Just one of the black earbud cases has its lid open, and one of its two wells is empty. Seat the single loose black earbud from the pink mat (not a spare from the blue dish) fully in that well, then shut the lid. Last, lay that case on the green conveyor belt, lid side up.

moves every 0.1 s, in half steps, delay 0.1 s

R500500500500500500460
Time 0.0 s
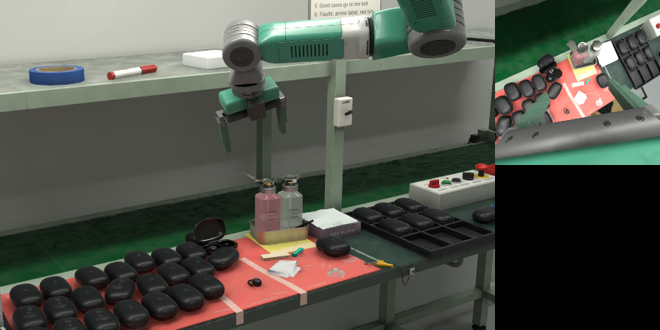C516 R506594622511588546593474527110e585531582

R502502489502496503460
R505506472504492509460
R509514440508484519467
R511518411514474530500
R513522387518468536500
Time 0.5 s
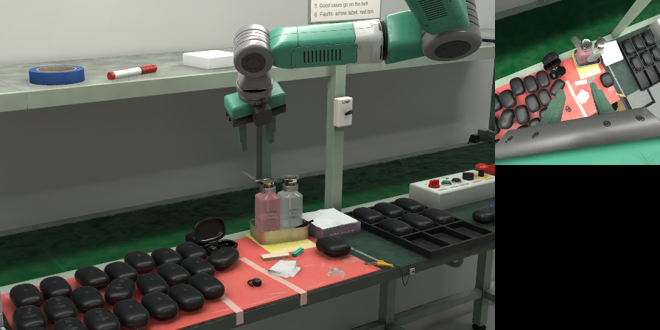C516 R507596612496586551592483535048e595532575

R513520380518466539500e606496397
R508516394514470534500e586494404
R508512418511476526500
R504508453506486515500
R503504480
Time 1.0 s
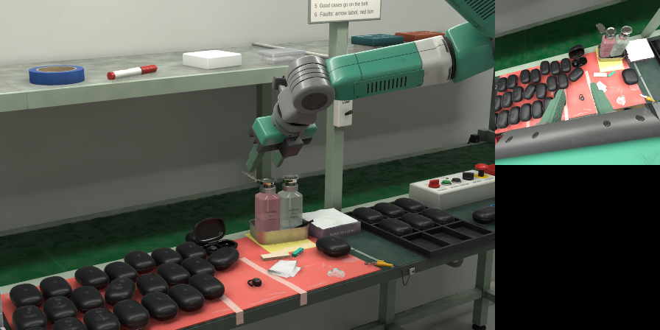C516 R510599590465575556584499554048e613531555

hold
hold
hold
R500502500
R500508500e500510497
R500518500e500520497
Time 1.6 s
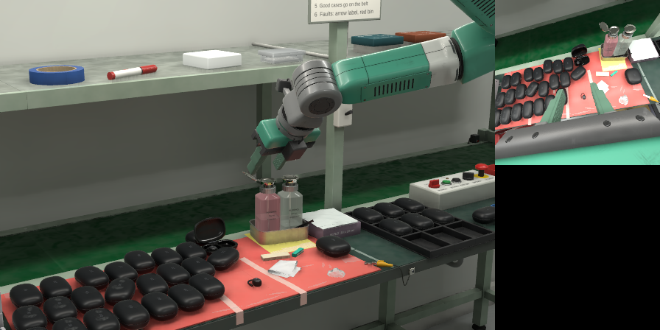C516 R510599589464575556584500554048e614531555

R500530500e502532499
R500542500e500542500
R500554500e500550500
R500560500e497554500
R500556500e500550500
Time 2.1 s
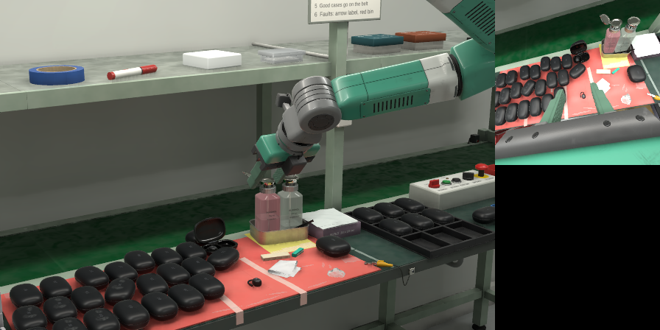C516 R510609589464575556584500554048e613541555

R500548500e500546500
R500546500e500544500
R500544500e500544500
R500542500e500542500
R500538500e502542499
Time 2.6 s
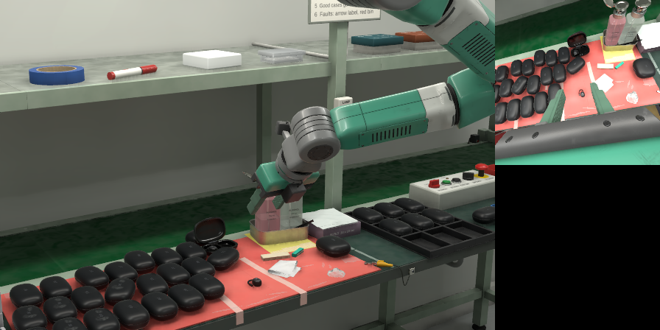C516 R509621589464575556584500554048e613552555

R500542500e500542500
R500542500e501542502
R500544500e501542502
R501542502e502542499
R500542500e502542499
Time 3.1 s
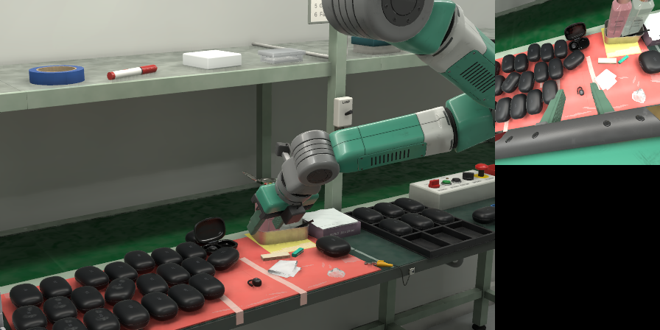C516 R509631589464575556584500554048e613562555

R500542500e500542500
R500542500e500542500
R500542500e500542500
R500538500e503540500
R500528500e504538502
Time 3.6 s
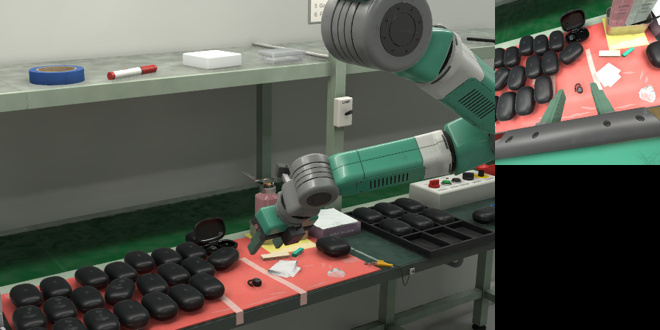C516 R510641589464575556584500554048e613573555

R500516500e504524502
hold
hold
hold
hold
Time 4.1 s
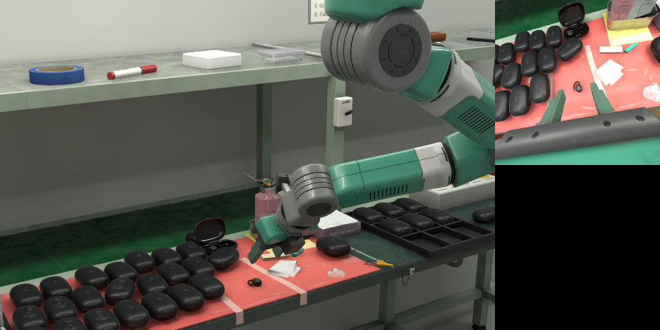C516 R510644589464575556584500554048e614576555

R498504501500500500484
R496516508
R489530515
R485550523
R480560527
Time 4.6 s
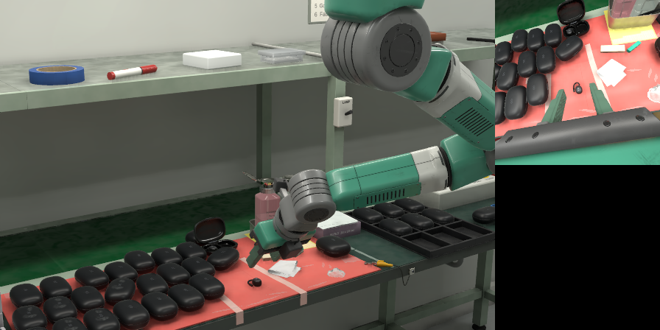C516 R507651593464575556584500554032e611578556

R485556520e476534497
R491542511e484528492
R498524501e493514493
R500510500e497504500
hold
